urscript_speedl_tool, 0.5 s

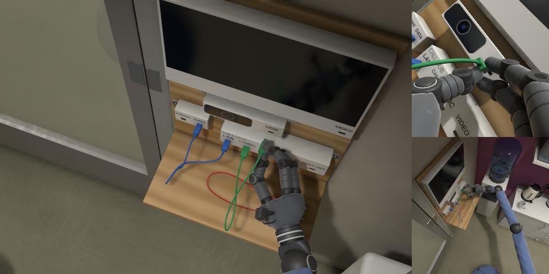R 149 1129 494, -22 -10 97, 65 -76 7, 0, tips 0 -8 174, 15 15 179, -15 5 176. Base. Camera 1398, 1 90 43, 100 -1 0

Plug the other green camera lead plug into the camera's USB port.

speedl(in_tool([-0.018, 0.011, 0.017, -0.07, 0.04, -0.16]), a=5)
rq_move(255)
set_thumb([0.000, 0.000, 0.000])
set_index([0.000, 0.000, 0.000])
set_middle([0.000, 0.000, 0.000])
set_base([0.000, 0.000, 0.000])
